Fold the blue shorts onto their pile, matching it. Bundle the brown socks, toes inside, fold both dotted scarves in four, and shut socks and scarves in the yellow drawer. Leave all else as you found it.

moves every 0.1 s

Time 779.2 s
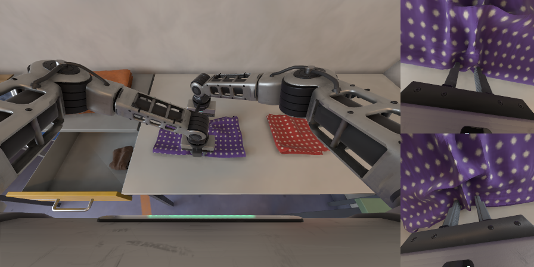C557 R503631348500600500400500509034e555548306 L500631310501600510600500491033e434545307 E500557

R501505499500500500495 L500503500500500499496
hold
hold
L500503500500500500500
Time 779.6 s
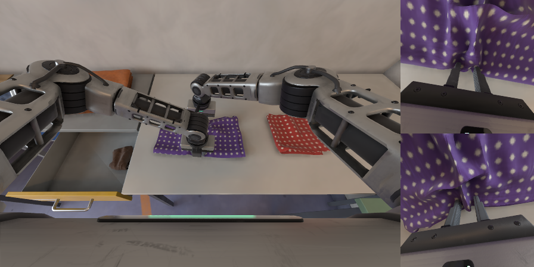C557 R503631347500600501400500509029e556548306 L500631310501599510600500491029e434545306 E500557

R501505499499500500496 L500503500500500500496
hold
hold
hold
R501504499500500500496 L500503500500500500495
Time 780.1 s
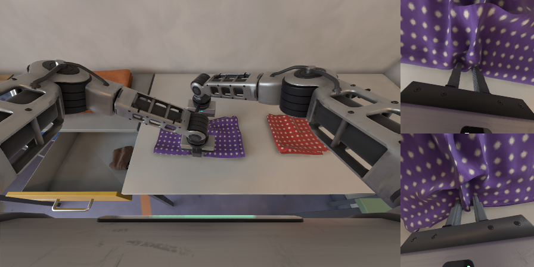C557 R503631347500600501400500509026e555548306 L500631310501599510600500491026e434545306 E500557

hold
hold
hold
R501505499499500500496 L499503500500500500496
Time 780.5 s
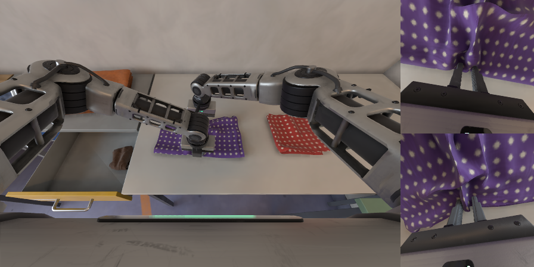C557 R503631347500600501400500509022e556548306 L500631310501599510600500491021e434545306 E500557

hold
hold
hold
R500504499500500500495 L500503499499500500496
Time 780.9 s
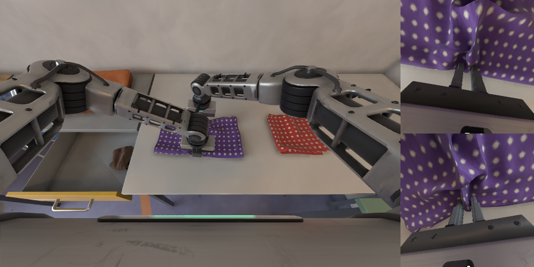C557 R503631347500600501400500509014e556548306 L500631310501599511600500491014e434545306 E500557

hold
hold
R501504499499500500500
R501504499499500500493 L499503500500500500493
R500504499499500500493 L499503499500500500493
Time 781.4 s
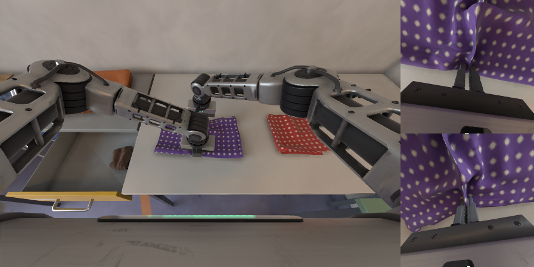C557 R503631347500600501400500509004e556548306 L500630310501599510600500491009e434545306 E500557

L499504500500500500495
L499504500499500500495
hold
hold
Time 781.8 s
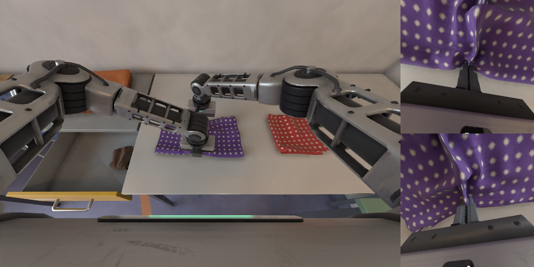C557 R503631347500600500400500509004e556548306 L500631310501600510600500491002e434545306 E500557

hold
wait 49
R501502499 L500501501
R501498499 L500497501
R501492500 L500492500
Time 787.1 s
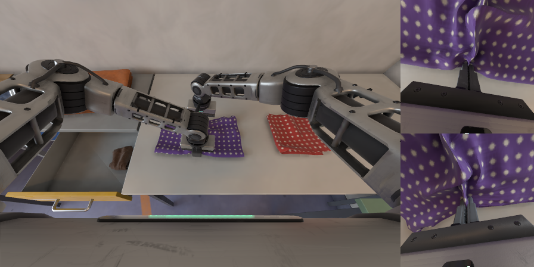C557 R503630347500600500400500509004e556548306 L500630309501600510600500491002e434545306 E500557

R500486500500500500495 L500486500
R500483500 L500483500e498486503
R500482500 L500482500
R500481500 L500482500
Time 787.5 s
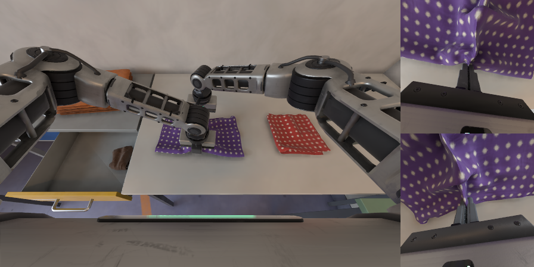C557 R503623347500600500400500509003e558544307 L500623309501600510600500491002e433540307 E500557

R500481500 L499482500
R500481500e503486503 L499482500
R500481500 L500481500
R500481500 L501481500
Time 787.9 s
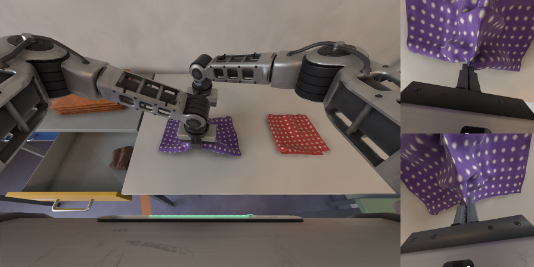C557 R503614347500600500400500509003e560539308 L499614309501600510600500491002e431536308 E500557

R500482500 L500482500
R500484500 L500485501
R500487500 L500488500
R500491500 L500490500
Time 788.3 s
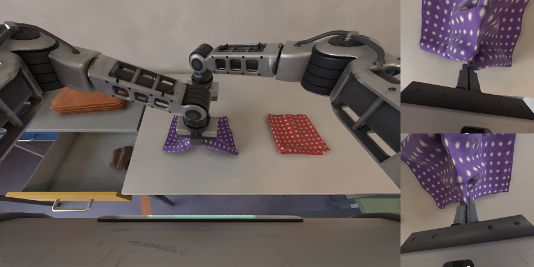C557 R503608347500600500400500509003e562536309 L499608309501600510600500490002e430532308 E500557

R500494500 L500493500
R500497500
R500499500
hold
L500500500
R500499500
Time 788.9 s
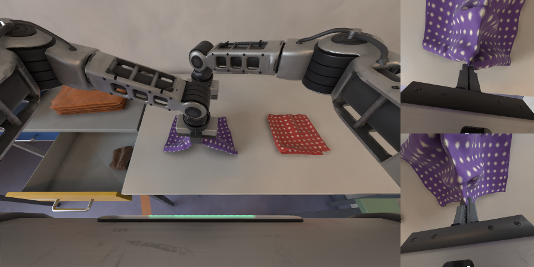C557 R503606347500600500400500509003e562535309 L499606309501600510600500491002e430531308 E500557

R500496501 L500496500
R500492501 L500492499
R500487502 L500486499
R500482502 L500482498
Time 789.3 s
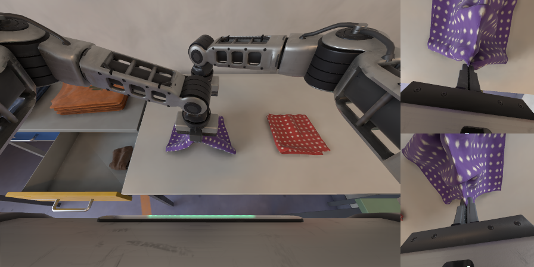C557 R503602347500600500400500509003e562533309 L499602309501600510600500491002e429529308 E500557

R500479503 L500480498
R500478503e500494501 L500478498e498485500
R500479502e500487502 L499478498e498485500
R501479501 L500479498e498486499
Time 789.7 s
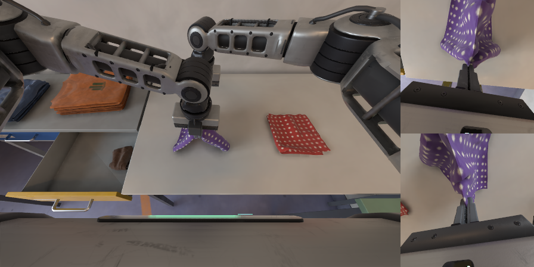C557 R503592348500600500400500509003e563529309 L499592308501600510600500491002e428523308 E500557

R500480501 L500481498499500500500
R500481501 L500481499
R500482501 L500482499
R500484501 L499484499
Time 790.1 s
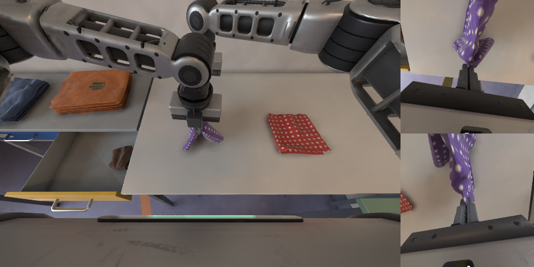C557 R503584349500600500400500509003e563524309 L499584307501600509600500491002e428518307 E500557

R500486501 L499486499
R500486501 L500487499499500500500
R500488500 L500488499
R500490500 L499489500
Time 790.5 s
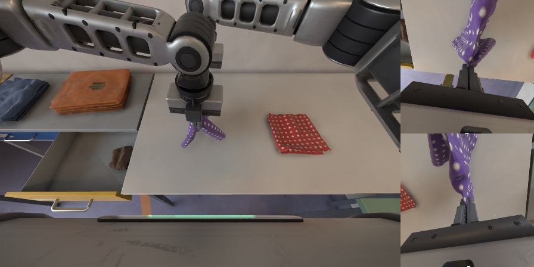C557 R503578349500600500400500509003e563521309 L499578307501600508600500491002e427516306 E500557

R501491499500504500500e502491499 L499491500500504500500
R502491499500508500500 L498492500499508500500
R504492498500511500500 L496493500499510500500
R506494497500512500500 L493493500500511501500
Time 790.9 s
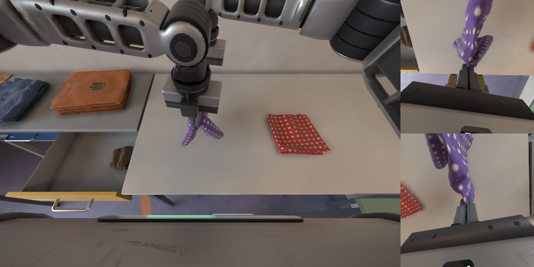C557 R504575348500600500402500521003e564519309 L498575307502600507598500479002e425515306 E500557

R509493496500512500500 L491493500500512501500
R511493495500512500500 L491494500499513500500
R510494494499512500500 L490494501499513500500
R510495493499512500500 L489495501499512500500
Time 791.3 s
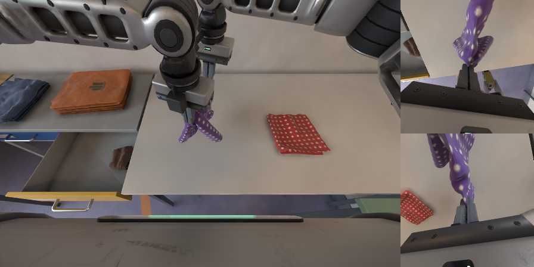C557 R508572346500600500408500538003e569517308 L493573307503600506592500461002e421514304 E500557

R511496493500512500500 L489496501499512500500
R511497493500512500500 L490497500500512501500
R509498493500513500500 L491498500500512501500
R507499493500513500500 L492499501499512501500
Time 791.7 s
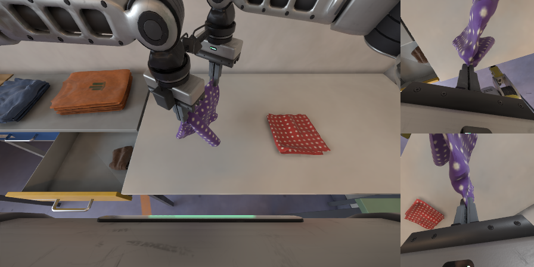C557 R513571343499600500417499555003e575516307 L489571308503600505583500445002e416514302 E500557

R507499493499513500500 L493500501499513500500
R506500492499514500500e508495497 L494500502500514500500
R506500492500514500500 L494500502500514500500
R506500491500514500500 L494500503500514500500
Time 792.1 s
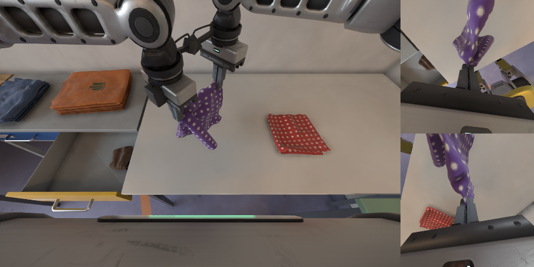C557 R515571340499600500428499569003e579515305 L487571308503600503572500431002e413516301 E500557

R506500491499514500500 L494500504500513501500
R505500490499514500500 L495500505500513501500e496499498
R505500490500514501500 L495500505500514500500e495498497
R505500489500513501500 L494500506500514500500
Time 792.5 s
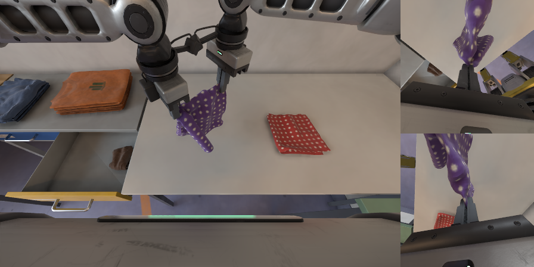C557 R517571336499600500444499583003e583514304 L484571310504600503556500417002e411516300 E500557

R505500489499513500500 L494500506500514500500
R505500489499514500500 L495500507500514500500
R505500489500514500500 L496500507500514501500
R504500488500514501500 L496500507500514501500
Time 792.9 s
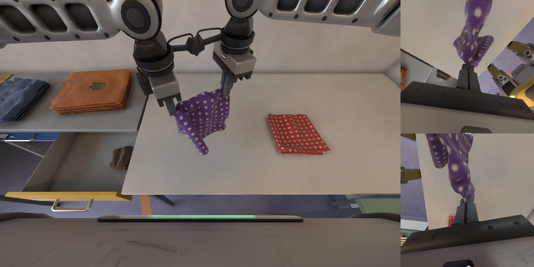C557 R520571330498600500464499593003e587514302 L482571313503600501535500406002e409517299 E500557

R504500487499514501500 L496500508500514500500
R504500487499514500500e509495495 L495500509500513500500
R503500487500514500500 L496500509500513500500
R503500487500514500500 L497500509500514500500
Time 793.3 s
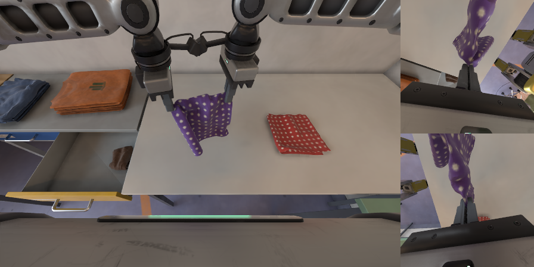C557 R521571325498600500482499598003e590513300 L480571317504600501518500402002e408518299 E500557

R503500488499512500500 L498500508500512500500
R502500489499510500500 L498500507501510501500
R501500492500507501500 L498500505501508501500
R501500495500505501500 L499500503500505500500
